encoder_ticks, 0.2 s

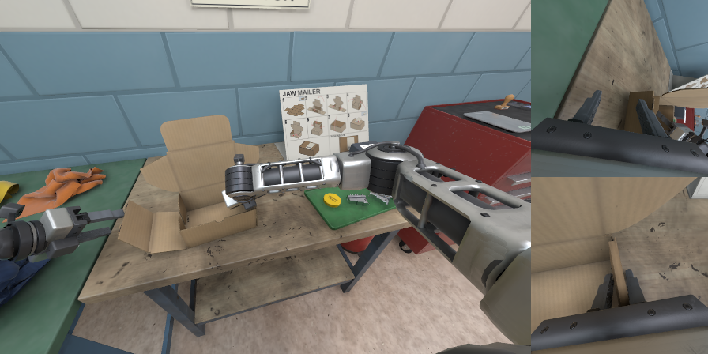R joints 76 21 -94 97 42 -83 72, 519 -57 33, 55 -11 -83, 12 -97 21, 23. L joints 83 82 -106 110 103 -20 32, 478 298 73, 61 -49 -62, 9 -74 67, 62. Torso joints 413. Base. Head -13 39. Camera 120 -20 447, 75 -18 -63, -23 -97 0
2915,2282,973,3151,2522,1100,2864,23,2997,2983,845,3300,3218,1825,2417,62,413,0,0,2048,1895,2496

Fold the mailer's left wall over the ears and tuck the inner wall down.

2900,2279,957,3142,2494,1119,2877,21,2997,2980,846,3295,3223,1823,2414,62,412,0,0,2048,1896,2496
